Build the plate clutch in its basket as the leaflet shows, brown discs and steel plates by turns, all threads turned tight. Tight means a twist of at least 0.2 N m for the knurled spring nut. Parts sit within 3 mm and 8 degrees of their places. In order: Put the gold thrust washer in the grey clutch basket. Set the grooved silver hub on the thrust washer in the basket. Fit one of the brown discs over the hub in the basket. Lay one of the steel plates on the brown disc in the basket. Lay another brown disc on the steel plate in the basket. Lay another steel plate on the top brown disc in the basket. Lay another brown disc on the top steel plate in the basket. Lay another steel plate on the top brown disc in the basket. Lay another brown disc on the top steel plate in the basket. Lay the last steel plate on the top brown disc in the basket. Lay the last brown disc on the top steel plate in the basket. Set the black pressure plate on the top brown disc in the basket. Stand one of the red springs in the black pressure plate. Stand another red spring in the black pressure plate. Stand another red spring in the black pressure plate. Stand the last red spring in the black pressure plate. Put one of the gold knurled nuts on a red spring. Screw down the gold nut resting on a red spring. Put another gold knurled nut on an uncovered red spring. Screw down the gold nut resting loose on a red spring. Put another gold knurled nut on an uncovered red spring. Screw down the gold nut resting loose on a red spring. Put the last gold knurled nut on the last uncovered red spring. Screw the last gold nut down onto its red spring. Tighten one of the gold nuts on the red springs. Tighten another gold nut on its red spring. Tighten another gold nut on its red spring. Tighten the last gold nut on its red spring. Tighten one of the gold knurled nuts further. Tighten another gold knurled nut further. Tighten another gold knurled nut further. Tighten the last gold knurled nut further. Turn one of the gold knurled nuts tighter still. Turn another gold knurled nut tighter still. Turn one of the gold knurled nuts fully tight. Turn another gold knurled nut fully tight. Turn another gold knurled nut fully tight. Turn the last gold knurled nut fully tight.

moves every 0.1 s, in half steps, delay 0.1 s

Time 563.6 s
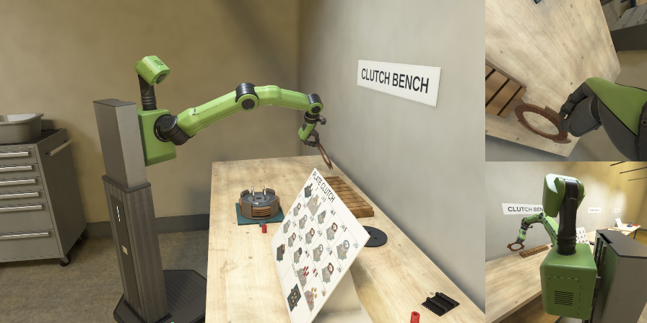C519 R579613638558565550420558517000t515540624i524554625m506553625r490543556e502552600

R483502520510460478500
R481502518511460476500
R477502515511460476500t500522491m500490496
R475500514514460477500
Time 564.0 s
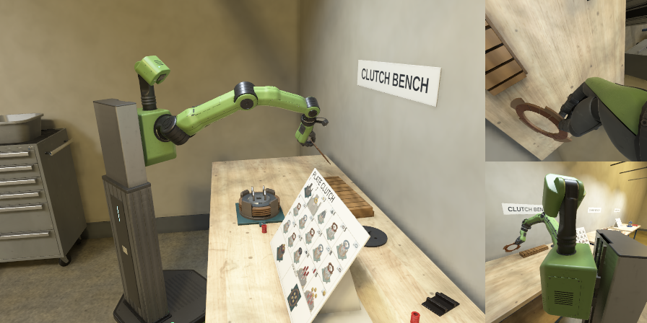C519 R575613643550552570429571498000t515540624i524554625m506553625r490543556e500550595

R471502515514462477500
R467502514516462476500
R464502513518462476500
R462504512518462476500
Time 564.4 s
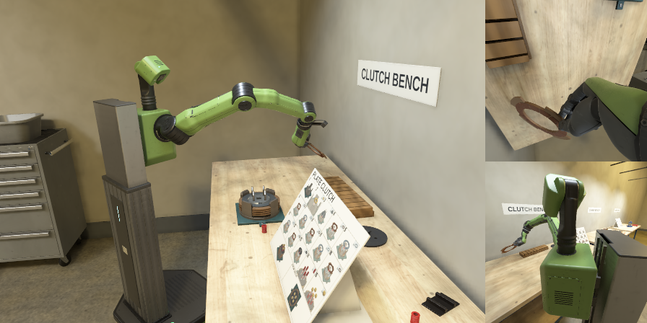C519 R569613647535536586444582488000t515540624i524553625m507553626r490543556e499550589

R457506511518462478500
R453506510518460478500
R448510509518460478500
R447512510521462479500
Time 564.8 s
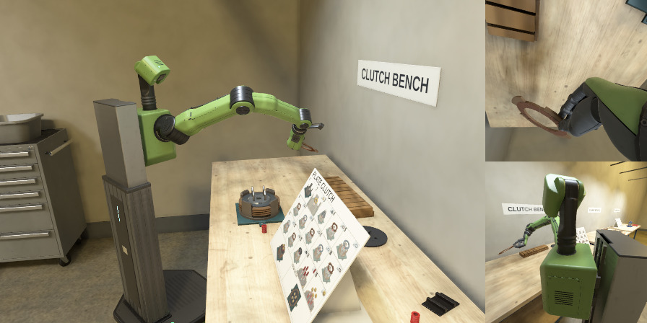C519 R559614650514521597463592486000t515540625i524553625m507553626r490543556e497553582

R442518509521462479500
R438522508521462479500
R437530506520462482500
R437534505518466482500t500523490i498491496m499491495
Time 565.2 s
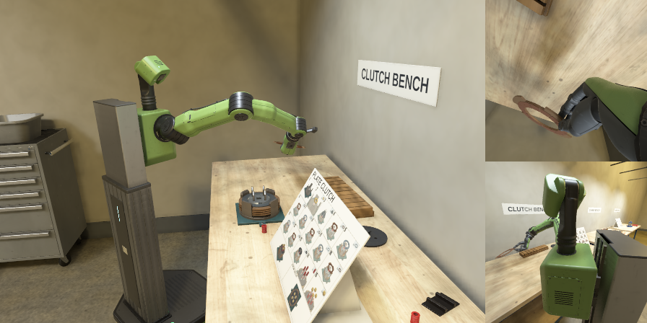C519 R546617652489506599480598492000t515540625i523553625m507553626r490543556e496558575

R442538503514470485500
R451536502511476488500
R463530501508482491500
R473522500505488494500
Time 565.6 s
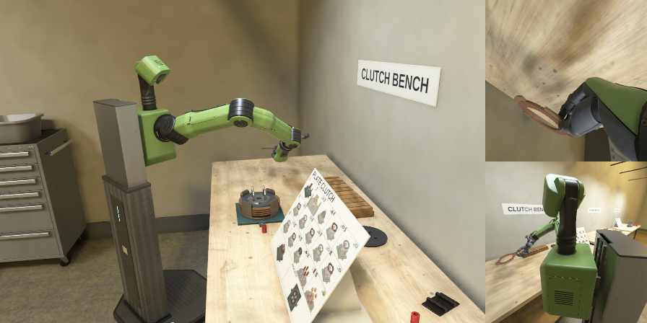C519 R534625653468498595492600499000t515540625i524553625m507553625r490543556e496563572

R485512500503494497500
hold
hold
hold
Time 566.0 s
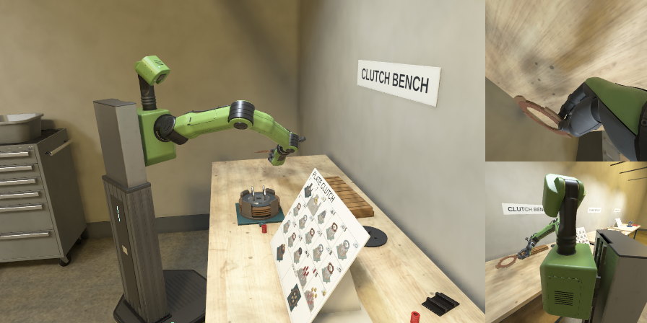C519 R530628653462497593495600501000t515540625i524553625m507553625r490543556e496564572

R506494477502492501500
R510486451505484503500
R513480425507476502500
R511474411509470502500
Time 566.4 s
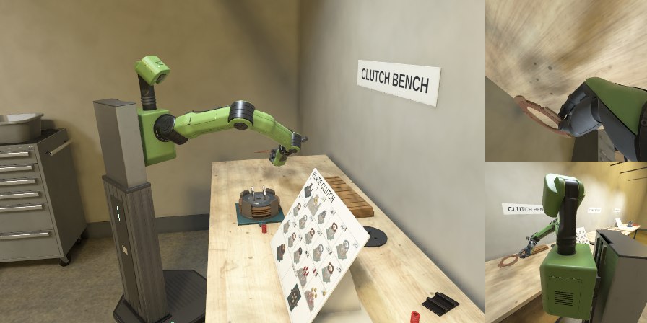C519 R531626648458496591494600502000t515540625i524553625m507553625r490543556e497565572

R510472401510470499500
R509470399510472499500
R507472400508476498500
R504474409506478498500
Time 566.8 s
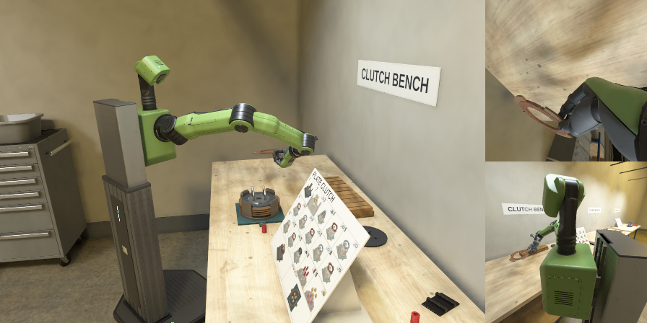C519 R533621628441491580494600507000t515540625i524553625m507553625r490543556e498568573

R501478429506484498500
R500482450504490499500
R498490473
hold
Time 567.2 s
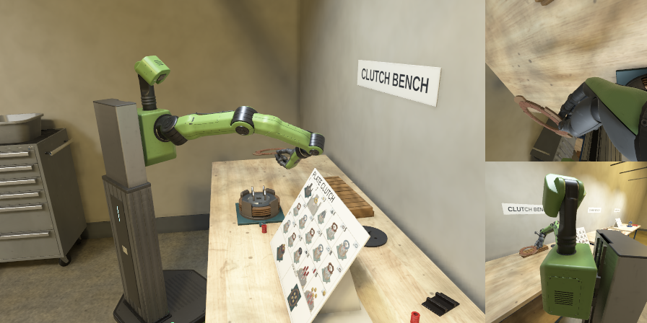C519 R534617612432490573494599509000t515540625i524553625m507553625r490543556e499571574

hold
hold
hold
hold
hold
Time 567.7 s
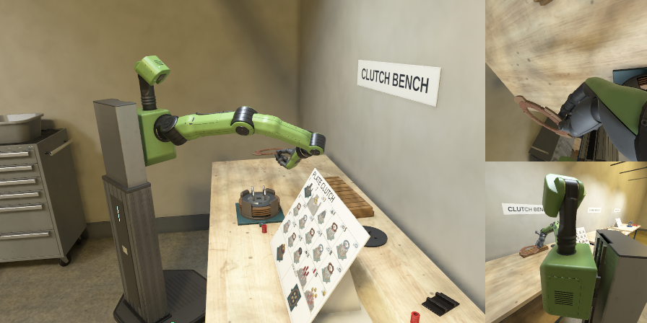C519 R534616611432489572494599509000t515540625i524553625m507553625r490543556e499571574

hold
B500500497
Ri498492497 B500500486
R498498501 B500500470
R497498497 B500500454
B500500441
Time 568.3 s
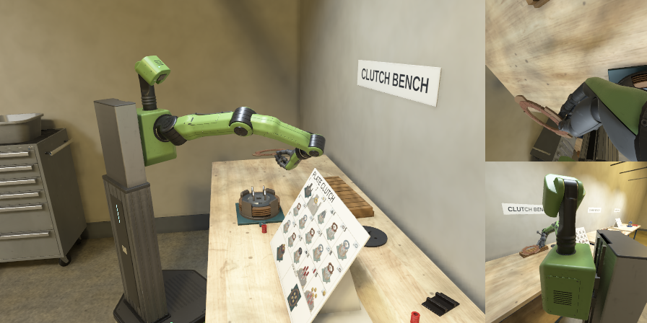C519 R533616606434489575494599509000t515540625i523554625m507553625r490543556e497571570

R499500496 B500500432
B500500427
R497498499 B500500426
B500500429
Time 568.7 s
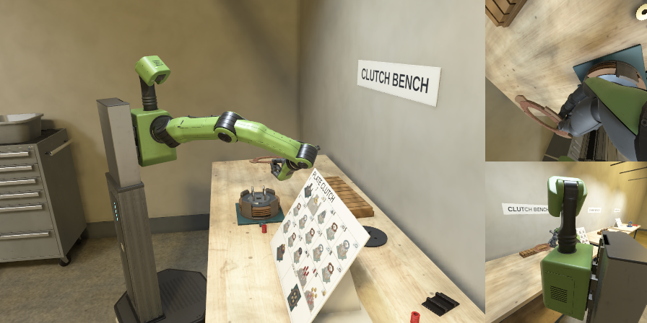C519 R525617577450489586496599510000t515540625i523554625m507553625r490543556e483571549

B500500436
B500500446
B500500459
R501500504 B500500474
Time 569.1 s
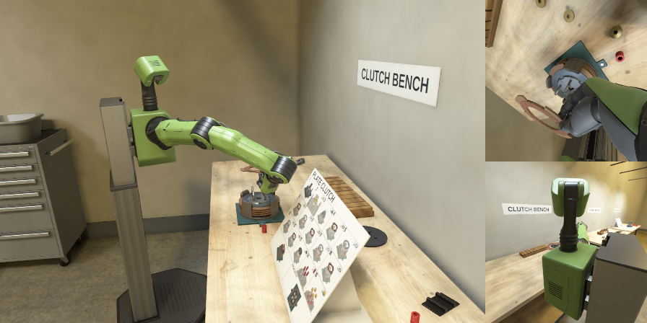C519 R512616551467489594498599511000t514540624i523554625m507553625r490543556e466571532

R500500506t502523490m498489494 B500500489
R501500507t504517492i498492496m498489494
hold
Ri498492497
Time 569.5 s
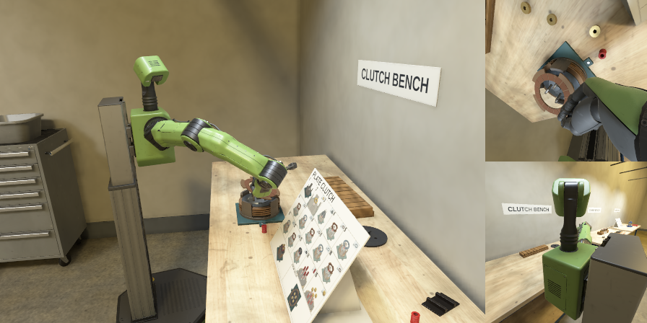C519 R508616545471489595499599511000t513546622i523551624m505552625r490543556e461571528

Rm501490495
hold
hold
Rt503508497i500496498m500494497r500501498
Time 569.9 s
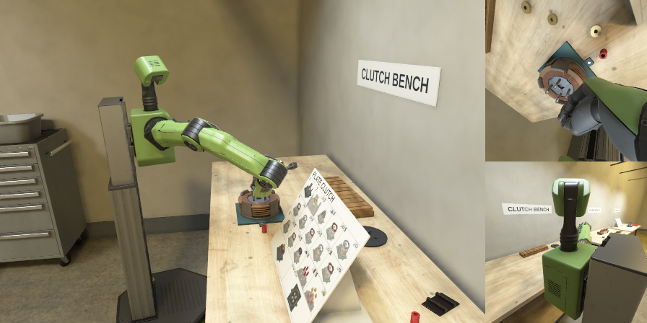C519 R509616546471489595499599511000t514546622i522551625m506552625r490543556e461571528

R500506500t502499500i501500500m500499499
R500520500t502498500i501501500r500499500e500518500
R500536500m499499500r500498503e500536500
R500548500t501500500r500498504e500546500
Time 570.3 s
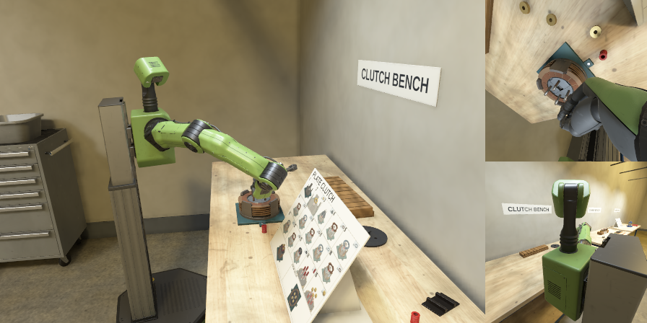C519 R508619546471489595499599511000t515543623i524552625m506552625r490543555e461572528

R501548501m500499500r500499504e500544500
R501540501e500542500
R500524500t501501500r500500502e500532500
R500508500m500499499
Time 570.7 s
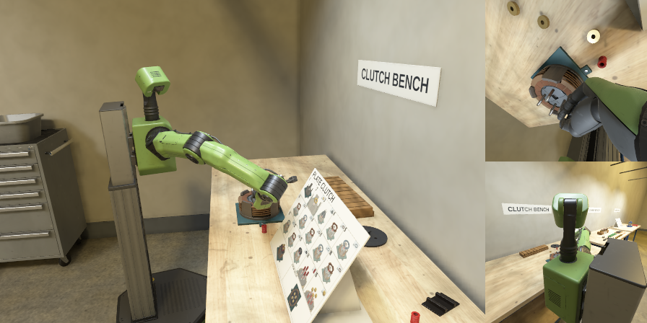C519 R509629546471489595499599511000t515543623i524553625m506552625r490542559e461582528

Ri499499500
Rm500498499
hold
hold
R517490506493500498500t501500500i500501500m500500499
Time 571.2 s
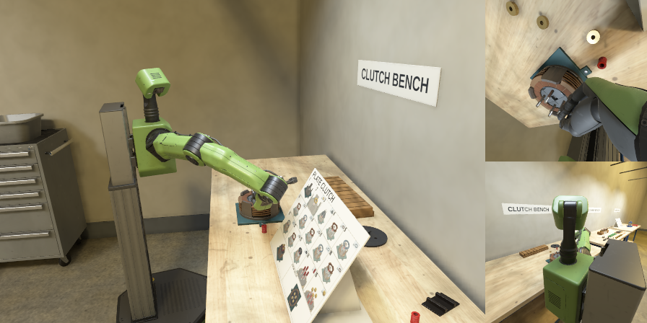C519 R509629546471489595499599511000t515543623i523553625m506552625r490542560e461583528

R534476512486502497500t500491502i501508501m501509501r500499502
R553458518477504497500t500481501i502518501m500516500r500499505
R564448522472506496500t500478501i500518500m500520500r500499505
R569440520470510495500t500485500i499513500m500514500
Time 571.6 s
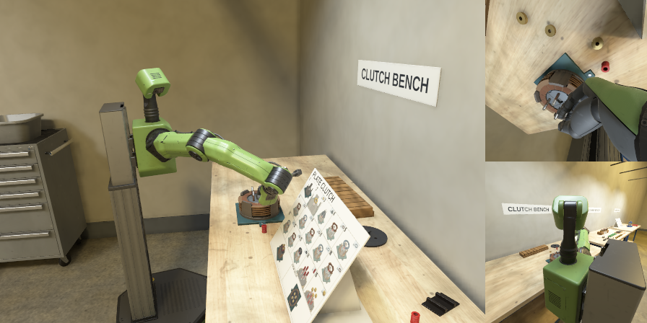C519 R515625548472498596500600502011t515534625i524561626m506560625r490541563e464579531

R566438515470514495500
R565436510472518496500
R559438510472518496500
R555442511475518496500
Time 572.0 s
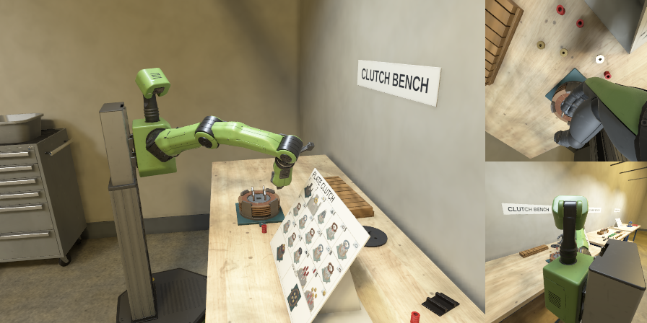C519 R529613551481520596503598480039t515520625i523574626m506574625r490540566e471571541

R548450513477516497500
R536462512483514497500
R525474512489510497500
R514486506
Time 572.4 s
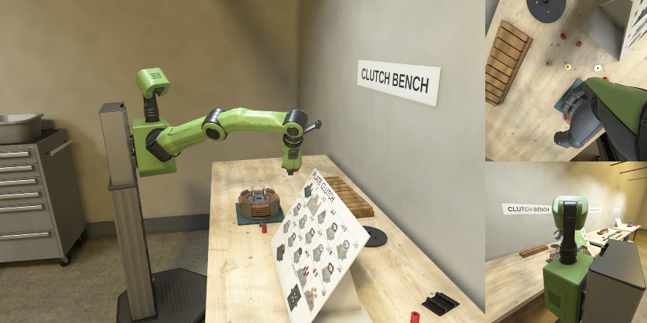C519 R540603553493536593502593464040t515519625i523574626m506574625r490540566e476567549

hold
R500500500500500500500
hold
hold
B500500503
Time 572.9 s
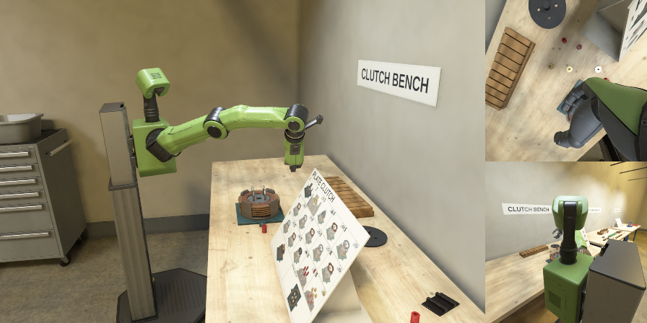C519 R542601554495538592502592462040t515519625i523574626m506574625r490540566e476567550

B500500510
B500500519
B500500526
R501500504 B500500533
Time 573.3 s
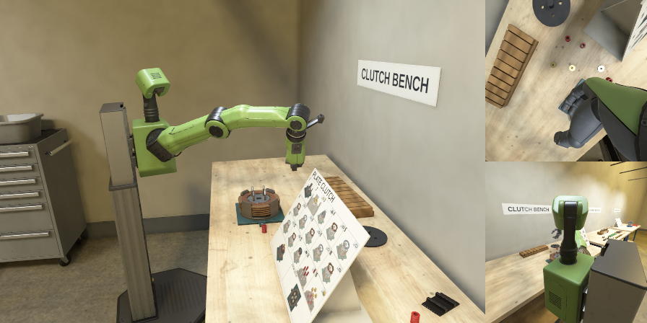C519 R544601558493538592503593462040t515519625i523574626m506574625r490540566e479567553

B500500540
B500500547
B500500553
R500500503 B500500559
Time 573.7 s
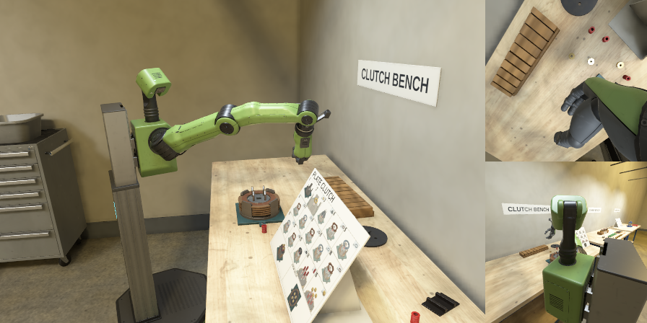C519 R551601577482538591507593463040t515519625i523574626m506574625r490540566e487566564

B500500564
R499498503 B500500569
B500500574
B500500578
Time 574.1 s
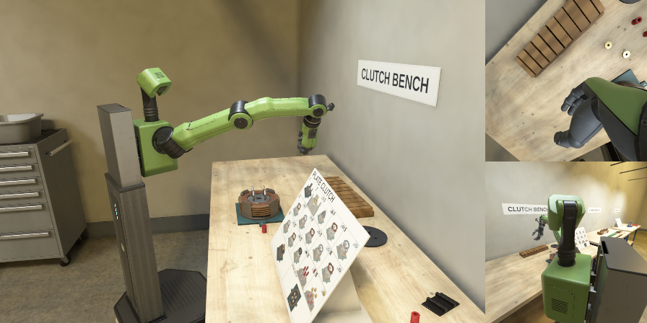C519 R558601609466538586514593465040t515519625i523574626m506574625r490540566e497566584

R499500503 B500500581
B500500583
B500500586
B500500587
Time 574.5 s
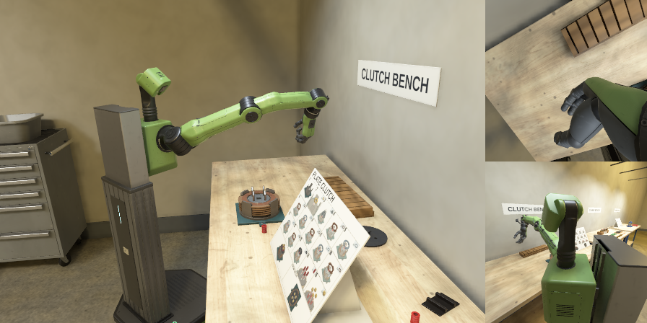C519 R559601650447538576521593469040t515519625i523574626m506574625r490540566e505566612

B500500588
B500500587
B500500587
B500500586
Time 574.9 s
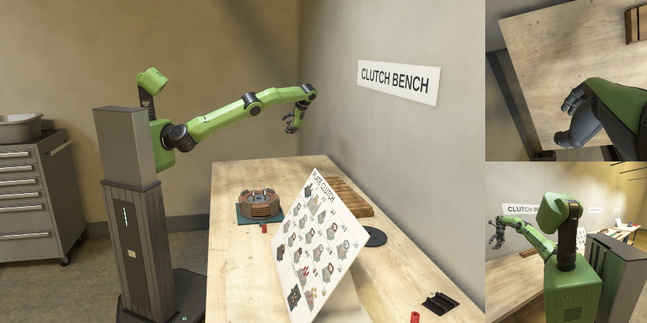C519 R548601694430538560529593475040t515519625i523574626m506574625r490540566e506566644

B500500584
B500500581
B500500578
B500500574
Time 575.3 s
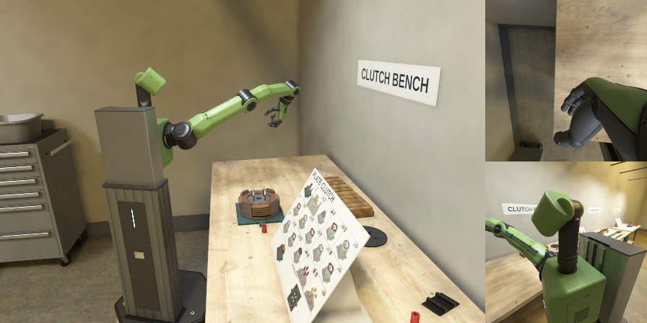C519 R528601732417538541534593483040t515519625i523574626m506574625r490540566e499566673

B500500569
B500500564
R501500498 B500500559
B500500553
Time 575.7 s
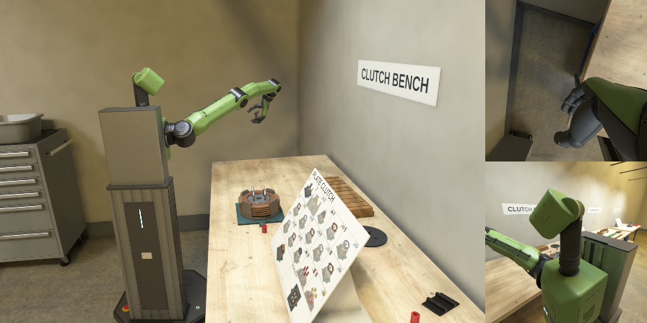C519 R504601760410538523537592490040t515519625i523574626m506574625r490540566e489566696

B500500546
R501498498 B500500539
B500500533
R501500498 B500500526
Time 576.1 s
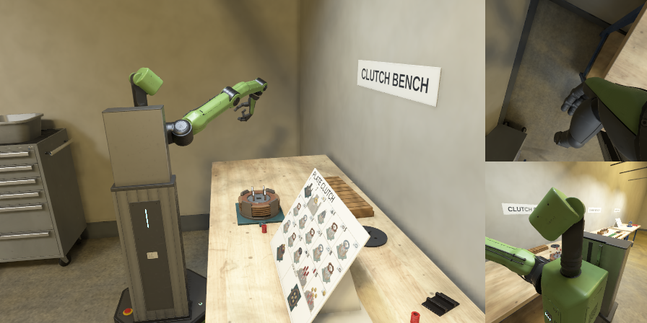C519 R486601775408538511538592495040t515519625i523574626m506574625r490540566e479566710

B500500518
R504500498 B500500510
B498500503
B491500500
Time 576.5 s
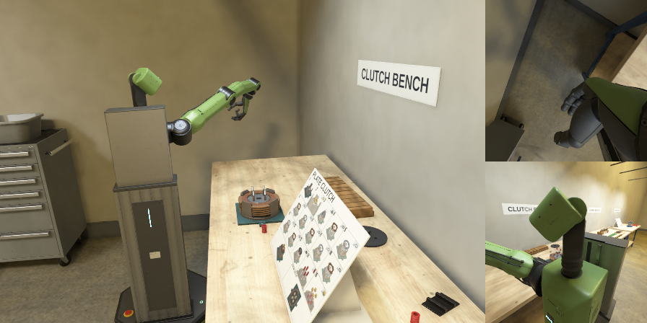C519 R477602781408538505538592497040t515519625i523574626m506574625r490540566e474567716

B480500499
B467500500
B456500500
R500496494 B447500500
